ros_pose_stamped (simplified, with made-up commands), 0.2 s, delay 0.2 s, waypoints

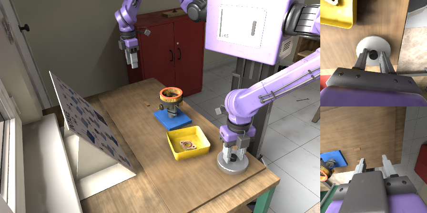R 418 -365 194, 0 0 -100, -27 -96 0, 50. L 491 228 45, 0 0 -100, -86 51 0, 37. Base. Camera 1010 465 606, -56 -62 -55, -71 70 -6
right_pose: {position: {x: 0.4185, y: -0.3653, z: 0.1942}, orientation: {x: 0.990, y: -0.138, z: -0.001, w: 0.000}}
right_gripper: {position: 0.0495}
left_pose: {position: {x: 0.4905, y: 0.2285, z: 0.0448}, orientation: {x: -0.495, y: 0.869, z: 0.001, w: 0.002}}
left_gripper: {position: 0.0374}
base: {forward: 0.0000, left: 0.0000, turn_left: 0.000}

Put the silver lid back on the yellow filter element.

right_pose: {position: {x: 0.4185, y: -0.3655, z: 0.1933}, orientation: {x: 0.990, y: -0.139, z: 0.000, w: 0.001}}
left_pose: {position: {x: 0.4900, y: 0.2269, z: 0.0596}, orientation: {x: -0.495, y: 0.869, z: 0.001, w: 0.003}}
left_gripper: {position: 0.0000}
base: {forward: 0.0002, left: 0.0000, turn_left: 0.000}
